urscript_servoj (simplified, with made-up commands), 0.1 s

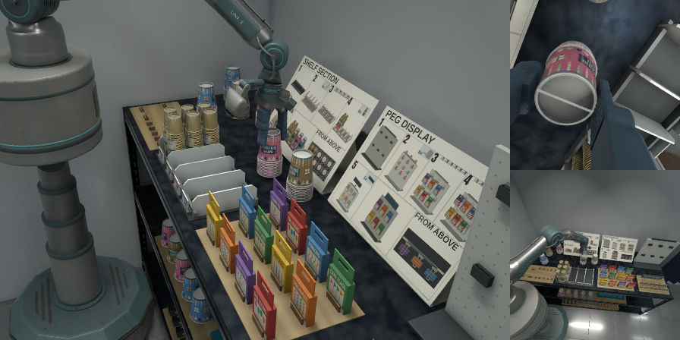R joints 33 67 67 -7 51 -134, 583 -386 118, -11 -3 -99, -96 -26 12, 57. Torso joints 368. Base. Camera 80 -1509 746, 34 79 -51, 92 -38 2
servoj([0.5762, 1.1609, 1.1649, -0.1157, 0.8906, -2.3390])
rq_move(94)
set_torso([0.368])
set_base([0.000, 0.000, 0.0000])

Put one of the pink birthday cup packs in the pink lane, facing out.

servoj([0.5762, 1.1005, 1.1894, -0.1125, 0.9260, -2.3443])
rq_move(98)
